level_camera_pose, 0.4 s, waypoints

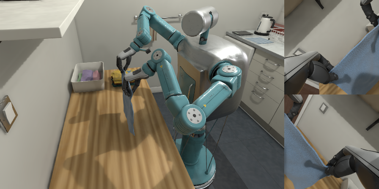R -112 459 925, -17 98 -7, -91 -18 -38, 0, tips 17 40 125, 22 53 126, 4 44 125. L -57 464 699, -18 98 -2, 98 18 10, 0, tips 16 -39 125, 21 -51 126, 4 -51 125. Base. Camera 772, 0 56 83, 100 0 0
R472615481483598493409482462000t500500500i500500500m500500500 L486616425482598498598518510000t500500500i500500500m500500500 B500500500

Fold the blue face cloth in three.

R472621481491599496408490462000t504542476i496472484m501489492 L486624425489599498599511510001t505457475i497528484m501514492 B500499500
